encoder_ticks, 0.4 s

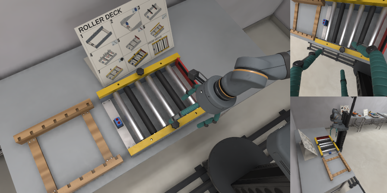R joints 38 -109 41 59 -20 70 173, 366 426 1054, 12 33 -94, 86 -50 -7, 115. Torso joints 766. Base. Camera 240 696 1783, 32 -23 -92, -49 -87 5
2478,810,2516,2718,1823,2846,4013,115,766,0,0,2048

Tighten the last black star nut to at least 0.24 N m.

2670,651,2493,2744,1889,2720,4005,128,766,0,0,2048
